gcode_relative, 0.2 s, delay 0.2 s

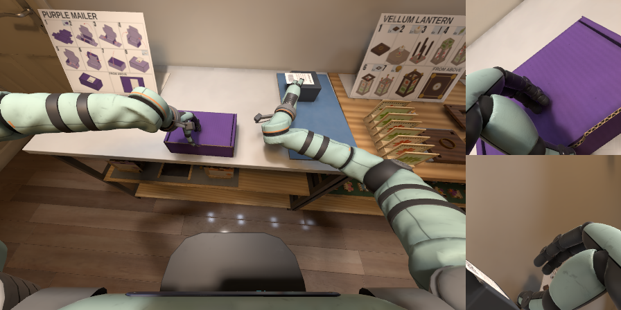R 639 -216 932, 75 -44 -50, 43 -25 86, 31, tips 13 18 104, 18 61 105, 4 61 105. L 479 124 889, -12 -20 -97, -99 9 10, 52, tips 13 -7 105, 18 -71 105, 3 -71 105. Base. Head 0 49. Camera 166 0 1296, 51 0 -86, 0 -100 0

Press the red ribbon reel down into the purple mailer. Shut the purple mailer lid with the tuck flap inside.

T1 G91 G1 X0.5 Y0.3 Z-0.3 A0.0 B0.0 C0.0 S31.1
T2 G91 G1 X0.2 Y1.0 Z32.6 A0.0 B0.0 C0.0 S53.7
T2 M100 (middle) -0.6 -1.3 0.0
